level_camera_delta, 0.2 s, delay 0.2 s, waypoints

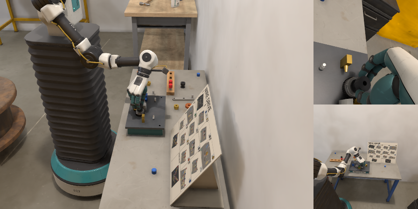R -83 787 1135, -2 100 1, -50 0 -87, 21, tips 15 29 124, 24 64 125, 6 64 125, -10 43 56, -22 42 51. Base. Camera 1696, 0 57 82, 100 0 0

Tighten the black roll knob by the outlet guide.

R500500500500492500499t500499500i500501500m500501500r500500500l500500500 B500500500
